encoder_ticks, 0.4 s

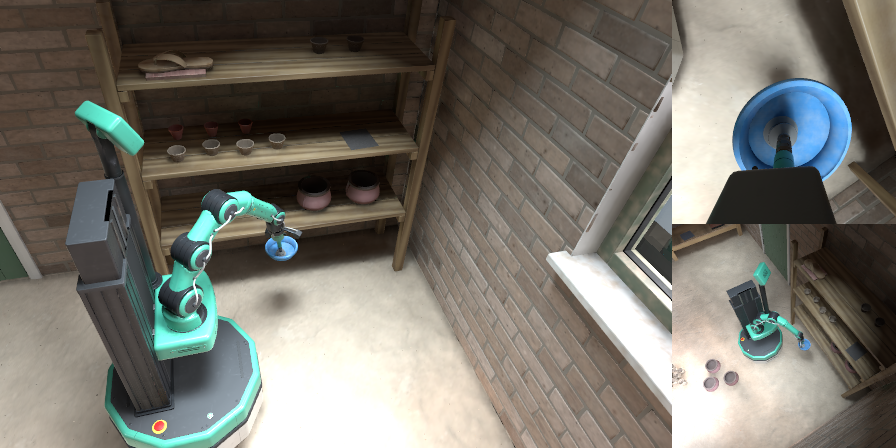R joints -41 27 17 92 8 33 -118, 430 347 426, 10 19 -98, 45 87 22, 0. Torso joints 224. Camera 227 -1022 1847, 23 71 -67, 96 -26 5
1586,2358,2241,3090,2142,2422,700,0,224

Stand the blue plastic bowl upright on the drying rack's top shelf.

1586,2359,2245,3094,2149,2408,693,0,266
